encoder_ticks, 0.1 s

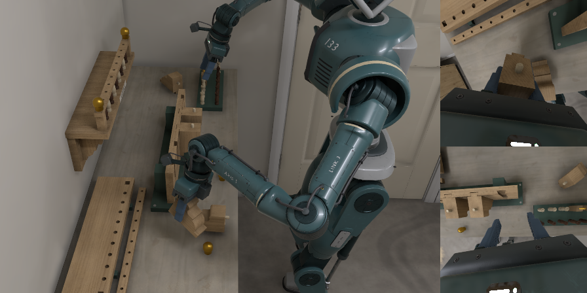R joints 82 65 -89 120 69 -72 47, 457 -258 224, 34 6 -94, 17 -98 0, 56. L joints 39 49 -47 105 45 -92 9, 479 294 128, 24 13 -96, -50 -84 -23, 44. Torso joints 484. Base. Camera 376 1169 1094, 1 -77 -64, -100 -3 2
2982,2793,1039,3411,2837,1225,2586,56,2488,2602,1514,3241,2561,1000,2149,44,484,0,0,2048

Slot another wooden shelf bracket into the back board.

2982,2793,1039,3412,2837,1224,2586,56,2479,2595,1522,3271,2541,1004,2198,34,484,0,0,2048
